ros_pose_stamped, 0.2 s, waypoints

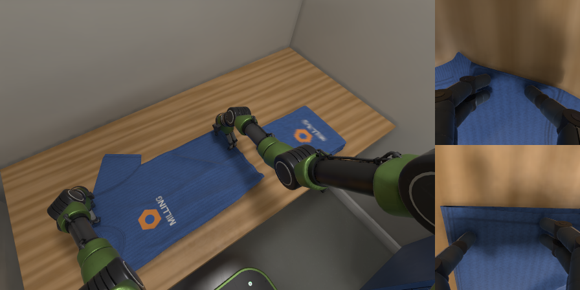R 683 -300 840, -1 0 -100, -99 -11 1, 84, tips 0 -51 146, 12 50 147, -12 50 147. L 679 309 841, -2 0 -100, 98 -17 -2, 44, tips 0 31 146, 12 -30 147, -12 -30 147. Base. Camera 161 123 1769, 46 -34 -82, -57 -82 3
right_pose: {position: {x: 0.6828, y: -0.2996, z: 0.8397}, orientation: {x: 0.745, y: -0.667, z: -0.007, w: 0.003}}
right_gripper: {position: 0.0841}
right_thumb: {thumb_x: 0.0000, thumb_y: -0.0513, thumb_z: 0.1457}
right_index: {index_x: 0.0115, index_y: 0.0501, index_z: 0.1466}
right_middle: {middle_x: -0.0115, middle_y: 0.0498, middle_z: 0.1468}
left_pose: {position: {x: 0.6787, y: 0.3093, z: 0.8407}, orientation: {x: -0.765, y: -0.644, z: 0.008, w: 0.008}}
left_gripper: {position: 0.0443}
left_thumb: {thumb_x: 0.0000, thumb_y: 0.0312, thumb_z: 0.1456}
left_index: {index_x: 0.0115, index_y: -0.0302, index_z: 0.1467}
left_middle: {middle_x: -0.0115, middle_y: -0.0302, middle_z: 0.1468}
base: {forward: 0.0000, left: 0.0000, turn_left: 0.000}

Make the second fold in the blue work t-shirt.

right_pose: {position: {x: 0.6831, y: -0.2994, z: 0.8392}, orientation: {x: 0.749, y: -0.663, z: -0.005, w: 0.002}}
right_gripper: {position: 0.0847}
right_thumb: {thumb_x: 0.0000, thumb_y: -0.0507, thumb_z: 0.1456}
right_index: {index_x: 0.0115, index_y: 0.0502, index_z: 0.1466}
right_middle: {middle_x: -0.0115, middle_y: 0.0496, middle_z: 0.1467}
left_pose: {position: {x: 0.6794, y: 0.3090, z: 0.8401}, orientation: {x: -0.768, y: -0.641, z: 0.006, w: 0.007}}
left_gripper: {position: 0.0441}
left_thumb: {thumb_x: 0.0000, thumb_y: 0.0310, thumb_z: 0.1456}
left_index: {index_x: 0.0115, index_y: -0.0301, index_z: 0.1467}
left_middle: {middle_x: -0.0115, middle_y: -0.0304, middle_z: 0.1468}
base: {forward: -0.0002, left: 0.0000, turn_left: 0.000}
